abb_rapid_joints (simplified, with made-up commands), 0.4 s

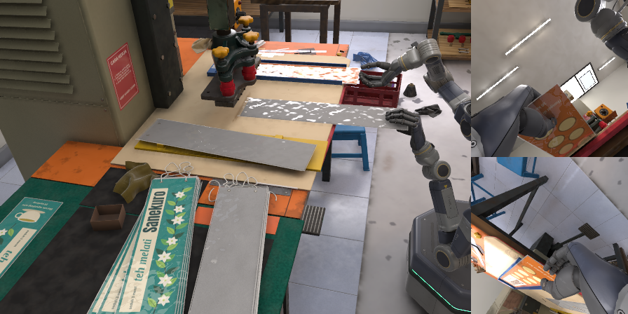R joints 61 101 -35 107 74 -98 -140, 503 -282 784, 100 1 9, 9 0 -100, 14, tips 16 32 124, 21 61 126, 4 61 125, -13 62 121, -28 64 109. L joints -43 18 -6 129 -85 -21 44, 395 -8 761, 96 -11 25, 26 15 -95, 0, tips 15 -41 124, 22 -53 125, 5 -51 124, -12 -49 121, -28 -51 109. Torso joints 14. Base. Camera 422 1336 1580, 29 -75 -59, -95 -30 -9
T_ROB_R: MoveAbsJ [60.8,100.8,-35.4,106.8,74.1,-98.1,-139.6], v10, fine, tool0;
T_ROB_R: g_MoveTo 14.0;
T_ROB_R: Set_thumb [15.6,32.1,124.1];
T_ROB_R: Set_index [21.5,61.1,125.5];
T_ROB_R: Set_middle [4.3,61.1,125.1];
T_ROB_R: Set_ring [-12.8,62.0,121.4];
T_ROB_R: Set_little [-27.9,63.6,109.3];
T_ROB_L: MoveAbsJ [-42.6,17.7,-6.0,129.3,-84.6,-21.3,43.8], v10, fine, tool0;
T_ROB_L: g_MoveTo 0.0;
T_ROB_L: Set_thumb [15.3,-40.6,123.8];
T_ROB_L: Set_index [21.8,-53.1,125.2];
T_ROB_L: Set_middle [4.6,-51.5,123.9];
T_ROB_L: Set_ring [-12.3,-49.3,121.4];
T_ROB_L: Set_little [-27.5,-51.0,109.2];
Set_torso [14.2];
Set_base [0.0,0.0,0.0];

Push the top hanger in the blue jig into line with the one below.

T_ROB_R: MoveAbsJ [62.4,101.5,-34.1,108.8,75.8,-99.2,-137.8], v40, fine, tool0;
T_ROB_R: Set_thumb [15.5,32.2,124.1];
T_ROB_R: Set_index [20.5,61.1,125.6];
T_ROB_R: Set_middle [4.3,61.2,125.1];
T_ROB_R: Set_ring [-12.9,61.9,121.4];
T_ROB_L: MoveAbsJ [-42.6,17.8,-6.0,129.3,-84.4,-21.2,43.6], v10, fine, tool0;
T_ROB_L: g_MoveTo 0.2;
T_ROB_L: Set_thumb [12.8,-52.7,118.5];
T_ROB_L: Set_index [20.0,-44.1,122.0];
T_ROB_L: Set_middle [4.4,-49.4,122.9];
T_ROB_L: Set_ring [-11.9,-47.2,120.2];
Set_base [0.2,0.0,0.0];
